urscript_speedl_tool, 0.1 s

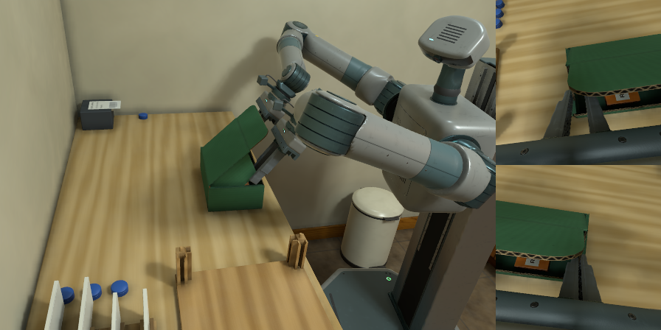R 18 605 1176, -59 80 -12, -19 0 98, 2. L 58 607 971, -58 80 -11, -19 0 98, 22. Base. Camera 711, 3 51 86, 100 -7 0

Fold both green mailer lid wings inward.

speedl(in_tool([0.000, 0.000, 0.000, 0.00, 0.00, 0.00]), a=5) # right
rq_move(255) # right
speedl(in_tool([0.000, 0.000, 0.000, 0.00, 0.00, 0.00]), a=5) # left
rq_move(211) # left
set_base([0.000, 0.000, 0.00])
